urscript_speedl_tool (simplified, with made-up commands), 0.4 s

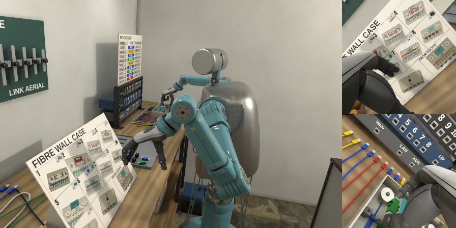R 8 474 1715, -1 100 -1, -98 -1 20, 21, tips 16 22 124, 16 72 126, 6 45 63. L -48 375 665, 0 100 0, 98 0 -22, 96, tips 15 12 123, 21 -106 124, 4 -106 125. Base. Camera 574, 2 30 95, 100 -8 0

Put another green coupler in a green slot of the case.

right: speedl(in_tool([-0.165, -0.009, 0.046, 0.00, 0.01, -0.02]), a=5)
right: rq_move(238)
right: set_thumb([0.000, 0.000, 0.000])
right: set_index([0.000, 0.000, 0.000])
right: set_middle([0.000, 0.000, 0.000])
left: speedl(in_tool([0.000, 0.000, 0.000, 0.00, 0.00, 0.00]), a=5)
left: rq_move(0)
left: set_thumb([0.000, 0.000, 0.000])
left: set_index([0.000, 0.000, 0.000])
left: set_middle([0.000, 0.000, 0.000])
set_base([0.000, 0.000, 0.000])
